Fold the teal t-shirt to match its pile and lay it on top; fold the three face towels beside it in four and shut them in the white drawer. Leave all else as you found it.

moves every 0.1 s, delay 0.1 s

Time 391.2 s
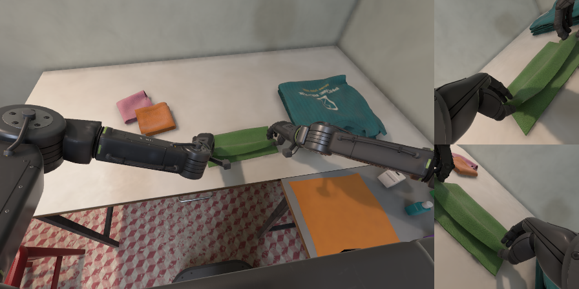C554 R550639355486598515463481591023t513523605i517558606m503560607r487559604l474560593e617573280 L495638344510598519494520402022t513477605i518443606m503443605r488441604l475439594e423566301 E491554

R501480505495490495500t500496500l501504499 L482478494496500500500t500504499r501496499l501496499
R500484504496490495500 L482482494
R499489503497490496500 L482485493
R499491503498490497500 L481487493499501500500e484486493
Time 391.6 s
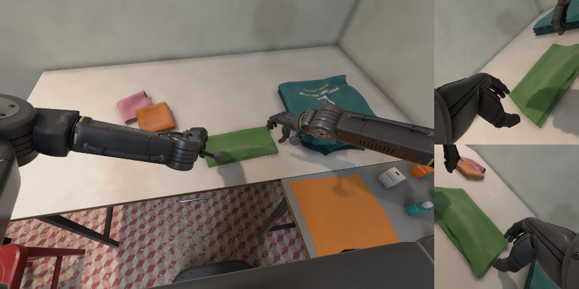C554 R551632357490599507452489587045t513510605i517568605m504568605r489568602l477570592e617568283 L490631342510598514494515401045t513489604i517432606m503432605r489433602l477431592e416559299 E491554

R499493503499490497500 L481488493
R499494503500490497500 L480490493
R499494504500490497500 L479491493500501499500
R499495504500489497500 L479492493
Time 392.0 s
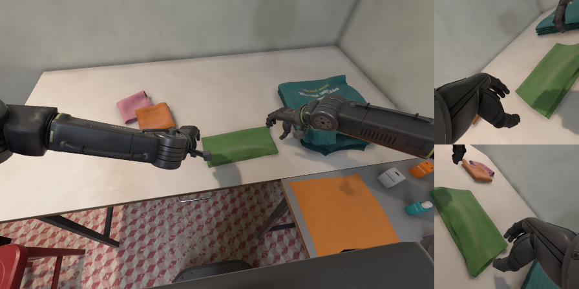C554 R551630358493600505442492581044t513511605i517568605m504568605r489568602l477570592e616567285 L484627340510599514494514401045t513489604i517432606m503432605r489432602l477430592e410555296 E491554

R499496504500489498500 L478493493500502499500
R499497503500489498500 L479495493
R498498503500491499500e496498507 L481497493
R498498502501493499500 L485498494500501499500
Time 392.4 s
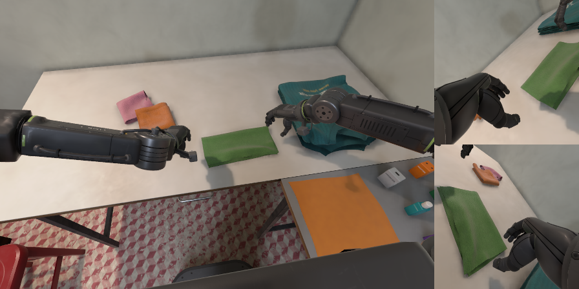C554 R551628360496600504432494573044t513511605i517568605m504568605r489568602l477570592e615566287 L477625338511598514492514401045t513489604i517432606m503432605r489432602l477430592e403553292 E491554

L490499496
L495499498500501500500
R500499499500499500500
hold
